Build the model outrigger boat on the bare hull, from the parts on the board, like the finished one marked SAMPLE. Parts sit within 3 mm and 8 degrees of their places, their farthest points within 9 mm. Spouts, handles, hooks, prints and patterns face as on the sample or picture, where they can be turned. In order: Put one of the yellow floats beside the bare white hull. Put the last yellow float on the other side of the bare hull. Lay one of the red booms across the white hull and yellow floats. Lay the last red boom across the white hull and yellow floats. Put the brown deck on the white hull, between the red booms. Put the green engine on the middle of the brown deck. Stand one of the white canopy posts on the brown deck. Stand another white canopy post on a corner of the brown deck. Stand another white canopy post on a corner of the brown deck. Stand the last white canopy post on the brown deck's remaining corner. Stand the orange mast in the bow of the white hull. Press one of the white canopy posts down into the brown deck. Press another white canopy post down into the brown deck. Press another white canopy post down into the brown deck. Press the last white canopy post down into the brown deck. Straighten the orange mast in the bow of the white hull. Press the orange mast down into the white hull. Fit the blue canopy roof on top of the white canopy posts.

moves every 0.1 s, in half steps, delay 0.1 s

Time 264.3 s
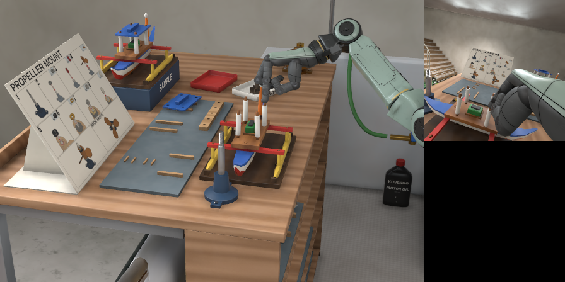C525 R531665667458584467411467530000t527553597i523557649m508552590r486548580e625661614

Ri499501500
hold
hold
R495536497i499502501
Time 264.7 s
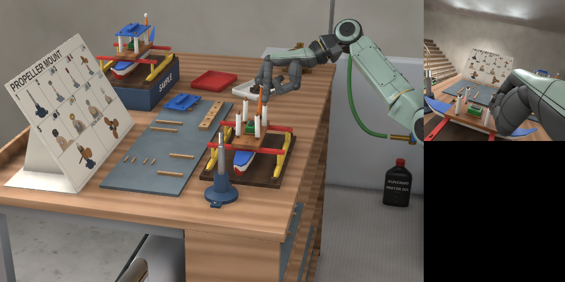C525 R531665667457584467411466530000t527553597i523557649m508552590r486548580e625661614

R497528496
R497522496
R498516498
R498510498i500499500
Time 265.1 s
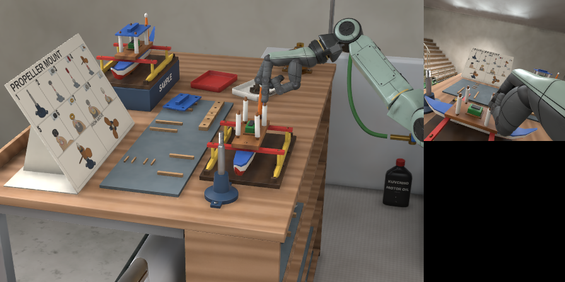C525 R531664667458585467410467530000t527553596i523558649m508552590r486548580e625662614

R498506498
R500502498i499500500
R500500498
R500498498
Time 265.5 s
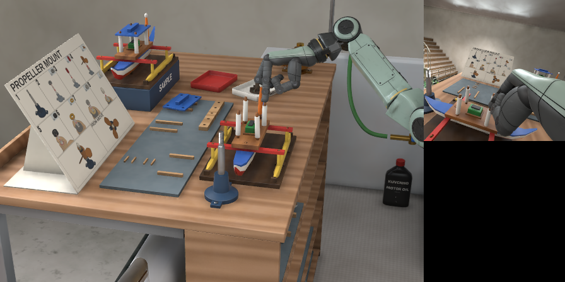C525 R531664667459585467410468530000t527553596i523557649m508552590r486548580e625662614

R500496498
R500492500
R498488500i500499500
R492484503498496500500
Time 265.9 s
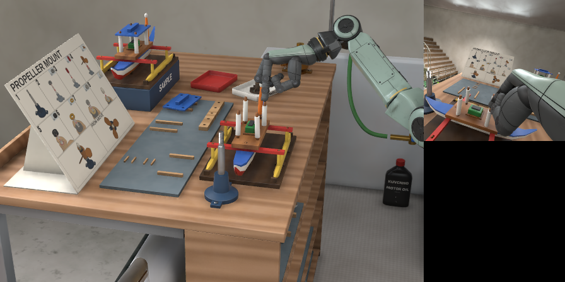C525 R531663667459585467410469530000t527553596i523558649m508552590r486548580e624661615

R485480505494490499500
R472484511488484500500
R460492514484478501500
R456496514484476501500
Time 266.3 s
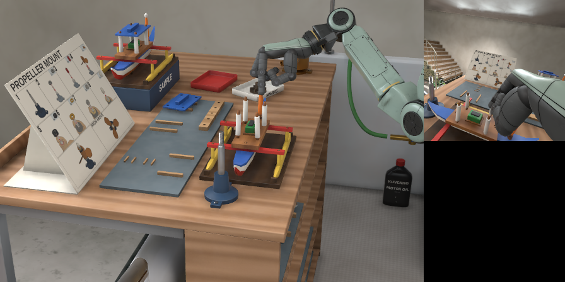C525 R528659667462584460408470525000t527553596i523557649m508552590r486548580e620660622

R460498514484478501500
R472500511488482500500
R483500507494488501500
R490502502
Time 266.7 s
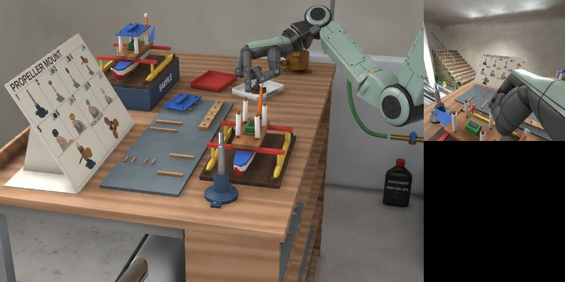C525 R520658670470578445405472513000t527553596i523557649m508552590r486548580e611655635

R496506499
R500504500500500500500
hold
hold
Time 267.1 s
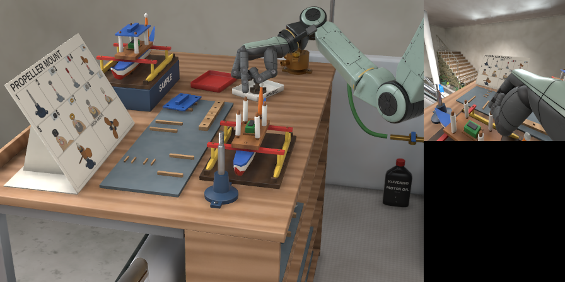C525 R519659670471577444405472511000t527553596i523557649m508552590r486548580e609654636

hold
hold
R500506498
R498512498
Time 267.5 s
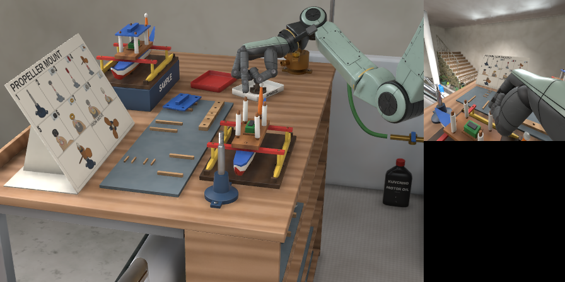C525 R519659670471577444405472511000t527553596i523557649m508552590r486548580e609654636

R498514500
R500510500
R500510500
R500512500
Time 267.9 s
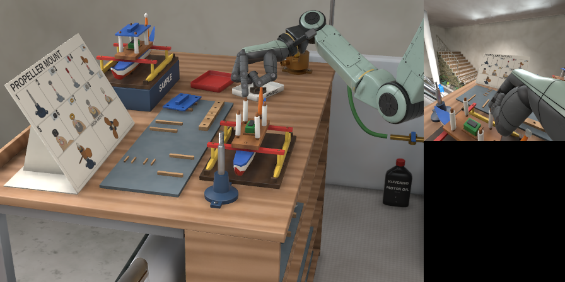C525 R518662670471577443405472511000t527553596i523557649m508552590r486548580e610655635

R502518500
R502526498
R500532498
R497536496i500499500
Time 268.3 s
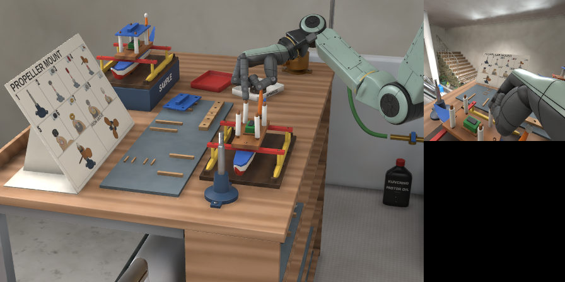C525 R519665670470577444405471511000t527553596i523556649m508552590r486548580e610655635

R499538496
R499542496i500501500
R499544496
Ri499502501
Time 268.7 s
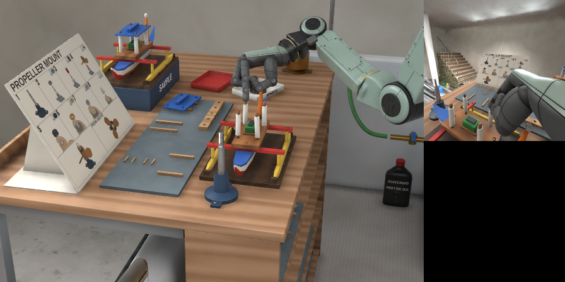C525 R518665670469576444405470511000t527552597i524556648m508552590r486548580e610655635

Ri499503501
hold
Ri499502501
hold
R497542494i498502500
R497536494i499500500
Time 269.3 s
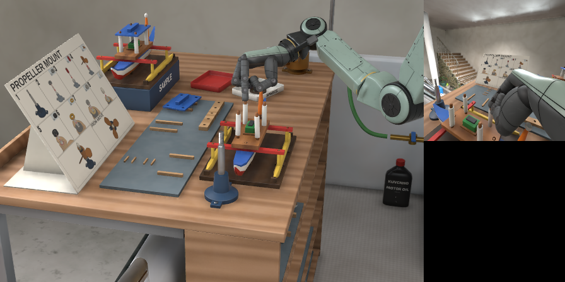C525 R519665670469576443405469511000t527553596i524558649m508552590r486548580e610655635

R497528494i499500500
R497522496i499501500
R498516498i499500500
R500510498i498503501
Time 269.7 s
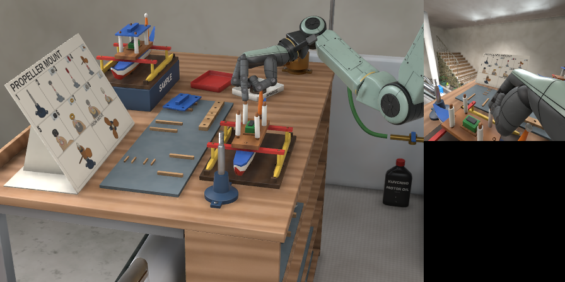C525 R518665670470577443405470511000t527553596i523557649m508552590r486548580e610655635

R500504498
R500502498i499502500
R500500500
R500498500
